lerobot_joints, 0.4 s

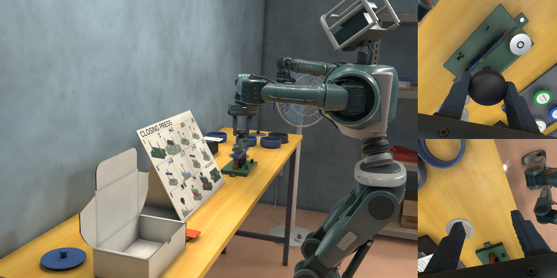R joints 114 79 -103 116 -76 92 -44, 377 -341 218, 2 14 -99, -99 17 1, 60. L joints 91 12 -90 85 -89 91 -166, 468 -3 157, 1 1 -100, 85 53 1, 42. Torso joints 381. Base. Camera 3 1763 544, 32 -92 -22, -94 -33 3
{"right_j1.pos": 113.8, "right_j2.pos": 79.4, "right_j3.pos": -103.1, "right_j4.pos": 115.5, "right_j5.pos": -75.8, "right_j6.pos": 91.8, "right_j7.pos": -43.7, "right_grip.pos": 54, "left_j1.pos": 91.4, "left_j2.pos": 12.4, "left_j3.pos": -90.1, "left_j4.pos": 84.8, "left_j5.pos": -89.1, "left_j6.pos": 90.5, "left_j7.pos": -165.8, "left_grip.pos": 38, "t1.pos": 380.6, "forward.pos": 0.0, "left.pos": 0.0, "turn_left.pos": 0.0}

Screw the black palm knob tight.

{"right_j1.pos": 113.8, "right_j2.pos": 79.4, "right_j3.pos": -103.0, "right_j4.pos": 115.5, "right_j5.pos": -75.7, "right_j6.pos": 91.9, "right_j7.pos": -43.7, "right_grip.pos": 54, "left_j1.pos": 91.3, "left_j2.pos": 12.5, "left_j3.pos": -90.1, "left_j4.pos": 84.8, "left_j5.pos": -89.1, "left_j6.pos": 90.4, "left_j7.pos": -161.5, "left_grip.pos": 47, "t1.pos": 380.4, "forward.pos": 0.0, "left.pos": 0.0, "turn_left.pos": 0.0}
